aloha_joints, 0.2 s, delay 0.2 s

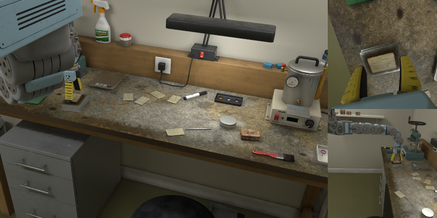R joints -62 29 24 -1 3 -28 95, 710 306 52, 0 0 -100, 99 16 0, 81. Torso joints 355. Base. Camera -513 -494 824, 82 25 -51, 31 -95 4
[-1.091, 0.498, 0.417, -0.013, 0.059, -0.488, 1.666, 0.88, 0.355, 0.000, 0.000, 0.000]

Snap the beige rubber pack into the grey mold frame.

[-1.090, 0.498, 0.416, -0.013, 0.059, -0.488, 1.666, 0.41, 0.355, 0.000, 0.000, 0.000]
